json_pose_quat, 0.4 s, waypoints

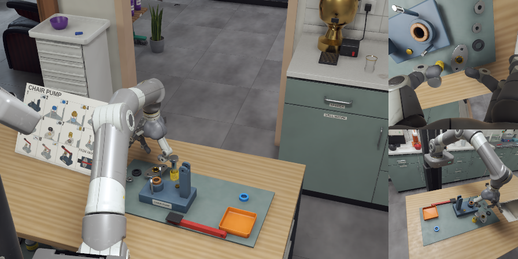R 774 26 127, 1 0 -100, 58 81 0, 47, tips 0 -36 158, 30 117 163, 0 34 160, -30 119 161. Camera -760 -340 1285, 83 11 -55, 13 -99 -1
{"arm": {"position": [0.774, 0.026, 0.127], "rotation": [0.004, 0.307, 0.952, 0.000], "gripper": 0.047, "thumb": [0.000, -0.036, 0.158], "index": [0.030, 0.117, 0.163], "middle": [0.000, 0.034, 0.160], "ring": [-0.030, 0.119, 0.161]}}

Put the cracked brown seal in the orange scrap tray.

{"arm": {"position": [0.702, 0.008, 0.136], "rotation": [-0.001, 0.164, 0.987, -0.001], "gripper": 0.048, "thumb": [0.000, -0.037, 0.158], "index": [0.030, 0.124, 0.158], "ring": [-0.030, 0.124, 0.157]}}
